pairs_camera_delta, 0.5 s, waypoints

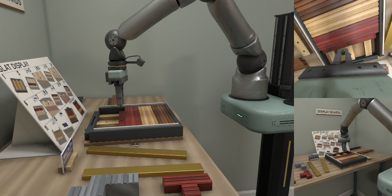R -100 14 824, 5 98 21, -12 21 -97, 11. Base. Camera 1150, -3 -97 -23

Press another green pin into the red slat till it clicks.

position x=+1 y=+28 z=-14 rotation rx=+0.7 ry=-11.6 rz=-1.5 grip=-9 | base forward=+0 left=+1 turn_left=+0.0
